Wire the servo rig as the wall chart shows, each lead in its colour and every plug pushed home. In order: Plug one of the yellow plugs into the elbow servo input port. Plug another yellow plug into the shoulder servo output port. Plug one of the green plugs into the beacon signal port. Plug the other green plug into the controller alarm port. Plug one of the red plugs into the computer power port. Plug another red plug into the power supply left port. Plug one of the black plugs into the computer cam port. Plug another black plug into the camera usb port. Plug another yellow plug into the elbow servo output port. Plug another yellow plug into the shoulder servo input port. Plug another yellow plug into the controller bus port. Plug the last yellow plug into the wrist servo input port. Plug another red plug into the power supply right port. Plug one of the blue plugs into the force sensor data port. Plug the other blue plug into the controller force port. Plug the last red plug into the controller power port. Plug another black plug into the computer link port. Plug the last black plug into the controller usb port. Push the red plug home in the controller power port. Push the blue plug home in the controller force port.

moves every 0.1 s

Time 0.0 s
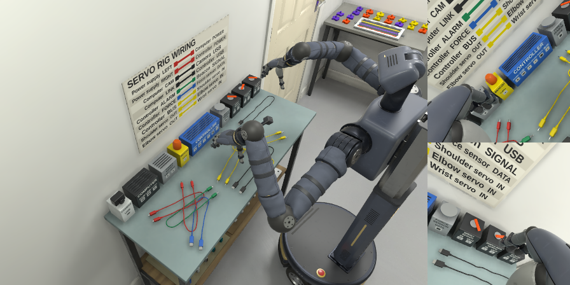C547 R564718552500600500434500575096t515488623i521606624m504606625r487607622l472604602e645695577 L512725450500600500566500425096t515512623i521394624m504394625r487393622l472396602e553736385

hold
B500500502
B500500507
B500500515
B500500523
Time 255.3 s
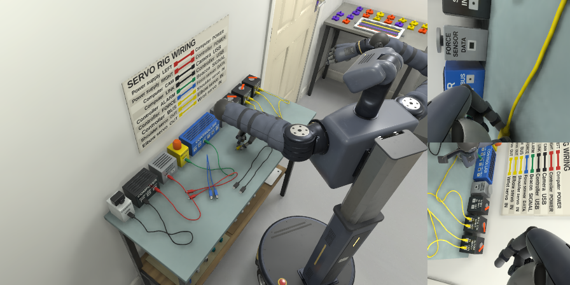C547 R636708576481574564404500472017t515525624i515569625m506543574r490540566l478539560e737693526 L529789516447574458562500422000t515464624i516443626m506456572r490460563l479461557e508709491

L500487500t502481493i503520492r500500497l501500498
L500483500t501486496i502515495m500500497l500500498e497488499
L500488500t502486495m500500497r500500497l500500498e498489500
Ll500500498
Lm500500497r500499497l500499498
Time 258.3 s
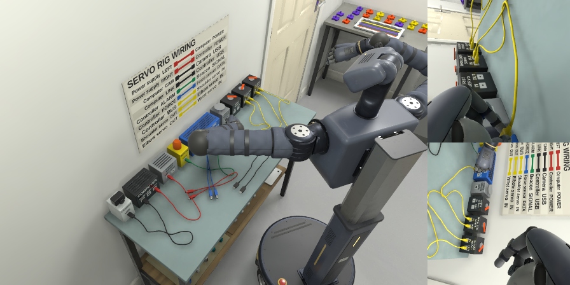C547 R636708576481574564404500472017t515525624i515569625m506543574r490540566l478539560e737693526 L511781535446575539441500419000t517463624i516445625m506454563r490457555l478458550e485702440

L494505504t501480492i504520491
Lt501485495i503515494
Lt502488496i502513495
hold
hold
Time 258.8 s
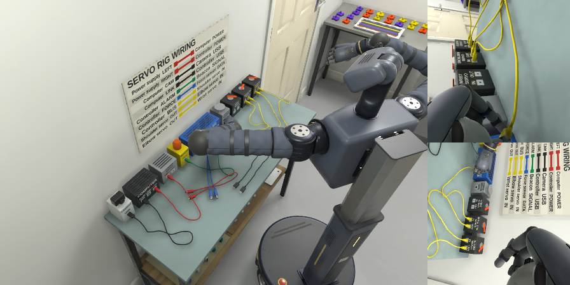C547 R636708576481574564404500472017t515525624i515569625m506543574r490540566l478539560e737693526 L510783536446575539441500419000t516463624i517444625m506454563r490457555l478458550e485702441

Lt501487495
hold
hold
hold
L499498500496502495500
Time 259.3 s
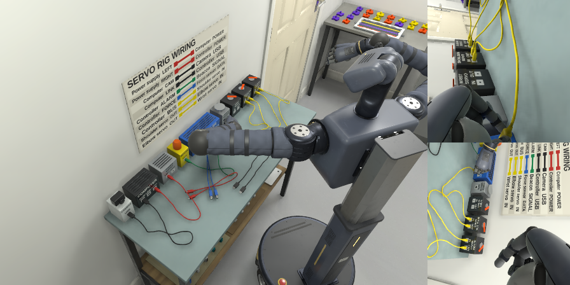C547 R636708576481574564404500472017t515525624i515569625m506543574r490540566l478539560e737693526 L510783536446575539441500419000t516463624i517444625m506454563r490457555l478458550e485702441

L498496501493504491500
L497496502495503494500t502485495i502514494
L497498503t502487496i502513495e500499499
L497500502
L497500501
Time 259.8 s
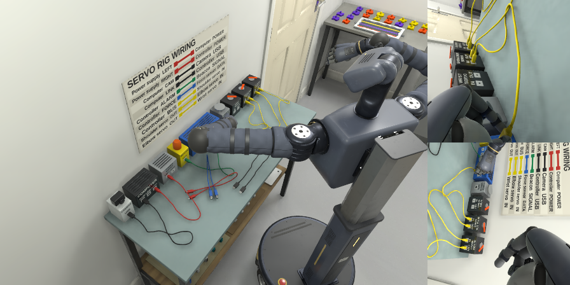C547 R636708576481574564404500472017t515525624i515569625m506543574r490540566l478539560e737693526 L509782537454582536438500422000t517463624i517444625m506454563r490457555l478458550e485699440

L497500502
L497500502
hold
hold
L500500500
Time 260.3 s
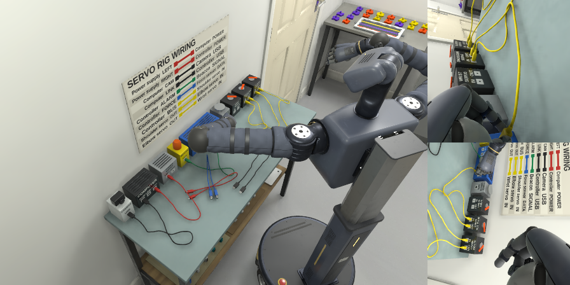C547 R636708576481574564404500472017t515525624i515569625m506543574r490540566l478539560e737693526 L508782538454582536438500422000t516463624i517444625m506454563r490457555l478458550e485699441

hold
hold
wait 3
L498500500500503499500
L495500500500507499500
L494499502500508500500
